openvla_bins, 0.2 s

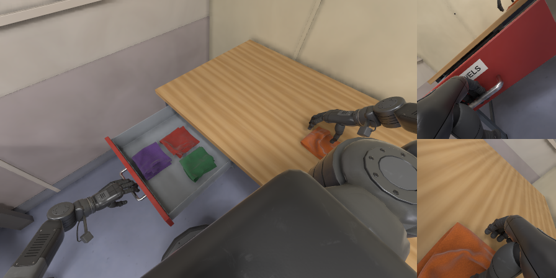R 460 -23 719, 0 57 82, -65 -62 43, 79, tips 15 0 125, 21 94 126, 4 94 126, -12 93 122, -28 94 107. L -324 236 736, 30 28 91, -67 74 -1, 56, tips 15 -11 124, 21 -82 126, 4 -82 125, -13 -83 122, -28 -85 109. Base. Head -34 54. Camera 1414, 1 -57 -82

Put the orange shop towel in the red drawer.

124 127 127 126 131 130 194 128 130 129 128 126 128 128 124 128 129 125 128 128 126 129 128 128 128 128 128 128 150 128 128 128 128 128 128 128 128 128 128 128 128 128 128 128 128 128 128 128 128
